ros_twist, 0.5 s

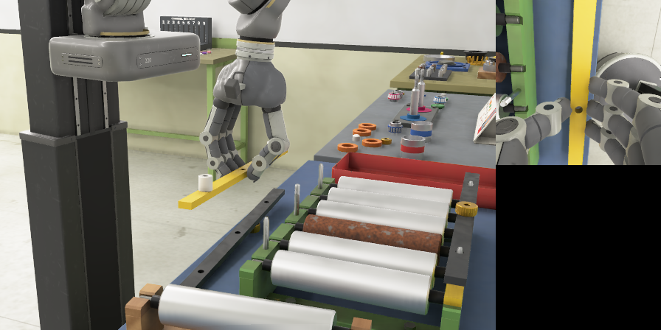R 479 -157 961, -5 -8 -100, -98 -18 7, 14, tips 0 -19 175, 30 18 178, 0 18 178, -30 18 178. Base. Camera 995 -951 1248, -52 81 -29, 84 54 1

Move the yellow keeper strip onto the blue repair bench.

twist: {linear: {x: -0.016, y: -0.003, z: -0.150}, angular: {x: 0.11, y: 0.01, z: 0.00}}
gripper: {position: 0.000}
thumb: {thumb_x: 0.000, thumb_y: -0.002, thumb_z: 0.002}
index: {index_x: 0.000, index_y: -0.002, index_z: -0.001}
middle: {middle_x: 0.000, middle_y: 0.000, middle_z: 0.000}
ring: {ring_x: 0.000, ring_y: 0.000, ring_z: 0.000}
cmd_vel: {linear: {x: 0.000, y: 0.000}, angular: {z: 0.000}}
